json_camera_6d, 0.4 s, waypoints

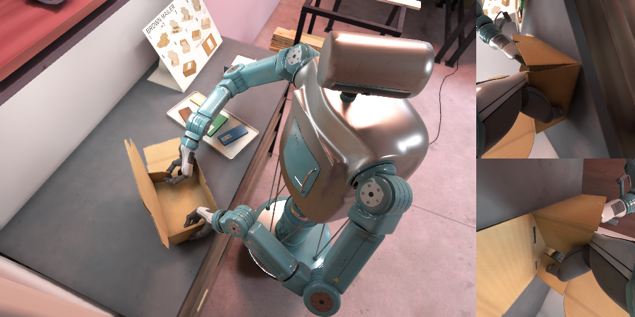R -250 69 1047, -83 48 27, 39 86 -32, 0, tips 16 36 123, 21 50 125, 7 47 124. L -150 239 949, -63 70 34, 42 68 -61, 6, tips 13 -35 124, 21 -57 124, 5 -56 124. Base. Camera 957, 5 -55 -83
{"right": {"position": [-0.250, 0.069, 1.047], "rotation": [0.391, 0.161, 0.906, 0.393, 0.861, -0.322], "gripper": 0.000, "thumb": [0.016, 0.036, 0.123], "index": [0.021, 0.050, 0.125], "middle": [0.007, 0.047, 0.124]}, "left": {"position": [-0.150, 0.239, 0.949], "rotation": [0.654, 0.243, 0.717, 0.416, 0.676, -0.608], "gripper": 0.006, "thumb": [0.013, -0.035, 0.124], "index": [0.021, -0.057, 0.124], "middle": [0.005, -0.056, 0.124]}, "base": [0.000, 0.000, 0.000]}

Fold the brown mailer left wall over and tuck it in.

{"right": {"position": [-0.250, 0.070, 1.048], "rotation": [0.393, 0.163, 0.905, 0.392, 0.860, -0.326], "gripper": 0.000, "thumb": [0.019, 0.066, 0.109], "index": [0.019, 0.030, 0.114], "middle": [0.005, 0.039, 0.120]}, "left": {"position": [-0.153, 0.252, 0.965], "rotation": [0.580, 0.220, 0.784, 0.413, 0.750, -0.516], "gripper": 0.000, "thumb": [0.015, -0.041, 0.123], "index": [0.021, -0.056, 0.124], "middle": [0.005, -0.058, 0.125]}, "base": [0.000, 0.000, 0.000]}
